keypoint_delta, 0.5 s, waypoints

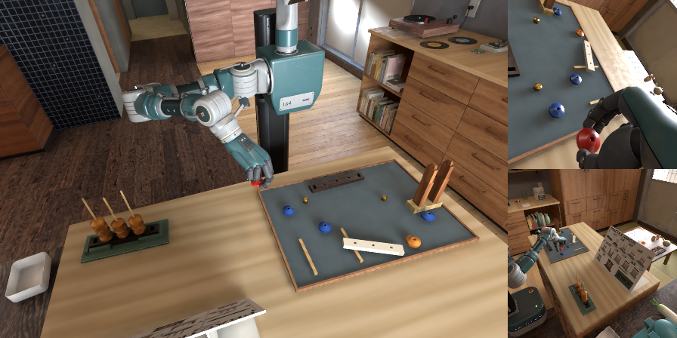R -21 510 570, 2 100 -1, 82 -2 -57, 26, tips 15 26 124, 23 67 125, 6 68 125, -10 42 58, -22 41 52. Base. Camera 1444, -4 64 77, 100 6 0

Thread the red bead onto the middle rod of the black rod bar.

R382456474516501498484501503t500502500i500499500m500498500r500499502l501499502 B500500500
